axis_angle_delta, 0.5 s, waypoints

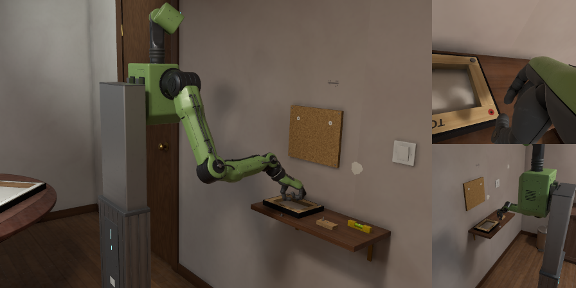R 496 -377 950, 16 3 -99, 76 -65 10, 8, tips 17 30 106, 18 63 108, 6 43 74, -10 40 66. Base. Camera -789 -1494 1517, 60 78 -19, 79 -61 2

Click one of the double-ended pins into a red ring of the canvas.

position: -3.2 0.8 -1.4; rotation: 0.57 -0.28 -0.77 46.3; gripper: 0.8; thumb: 0.0 0.1 0.0; index: -0.1 -0.1 0.0; middle: 0.0 0.1 0.1; ring: 0.0 0.0 0.0
base: 0.0 0.0 0.0
